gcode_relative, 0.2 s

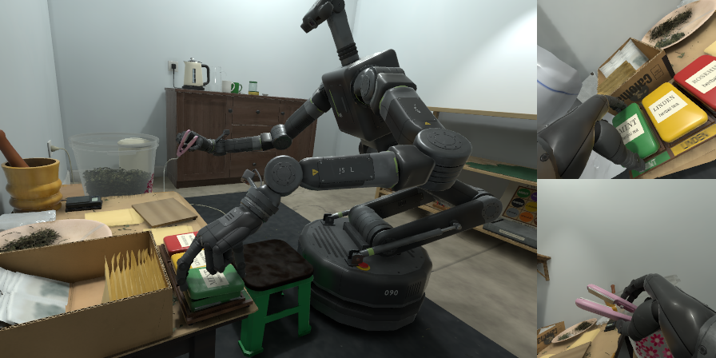R 752 -178 160, 27 94 -19, 78 -10 61, 35, tips 12 21 124, 24 71 125, 7 70 125, -10 41 61, -22 40 56. L 569 569 54, 7 7 -100, -91 -40 -9, 96, tips 14 9 124, 24 -102 125, 7 -102 126, -10 -42 56, -22 -42 51. Base. Camera 538 1031 379, -11 -95 -28, -99 9 8

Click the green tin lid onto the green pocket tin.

T1 G91 G1 X0.0 Y0.0 Z0.0 A0.0 B0.0 C0.0 S20.0
T2 G91 G1 X2.6 Y0.4 Z-1.2 A0.0 B0.0 C0.0 S81.0
